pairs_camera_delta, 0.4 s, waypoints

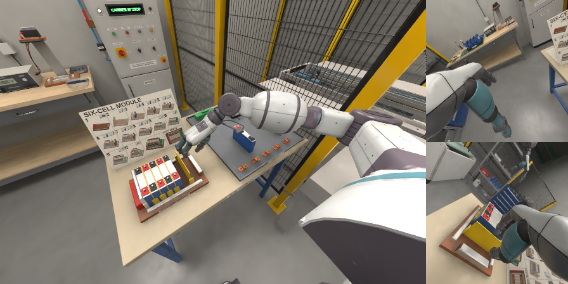R -92 40 616, -32 60 74, -80 25 -55, 37, tips 21 29 153, 30 87 155, 5 87 154. L -627 205 202, 0 69 72, 74 48 -46, 119, tips 21 13 152, 30 -130 154, 6 -130 154. Base. Head -28 46. Camera 618, 0 -70 -72

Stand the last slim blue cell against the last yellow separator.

R: position x=+133 y=-71 z=+49 rotation rx=-2.8 ry=+6.3 rz=-6.0 grip=+1 thumb thumb_x=+0 thumb_y=+0 thumb_z=+0 index index_x=+0 index_y=+0 index_z=+0 middle middle_x=+0 middle_y=+0 middle_z=+0 | L: position x=+0 y=+0 z=+0 thumb thumb_x=+0 thumb_y=+0 thumb_z=+0 | base forward=+0 left=+0 turn_left=+0.0
